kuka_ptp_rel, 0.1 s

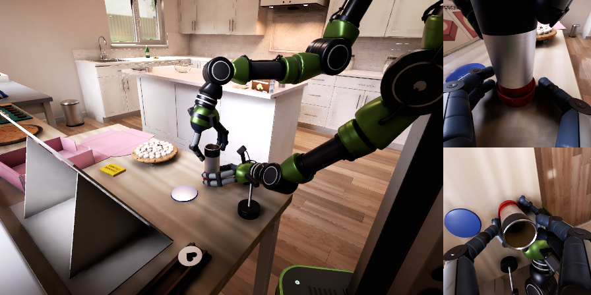R joints -22 17 72 13 -65 151, 548 -25 102, -15 -17 -97, -65 -72 23, 58, tips 0 -38 145, 12 37 146, -12 37 146. L joints -28 9 34 138 -36 -58, 545 -28 18, 95 -18 -26, -22 -96 -15, 68, tips 0 43 145, 12 -41 147, -12 -42 147. Torso joints 845. Base. Camera 454 615 417, 9 -90 -42, -99 -11 3

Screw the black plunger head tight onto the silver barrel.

R: GRIP(57.9)
L: PTP_REL {A1 -0.18, A2 -1.26, A3 2.22, A4 -0.64, A5 0.79, A6 0.95}
L: GRIP(68.6)
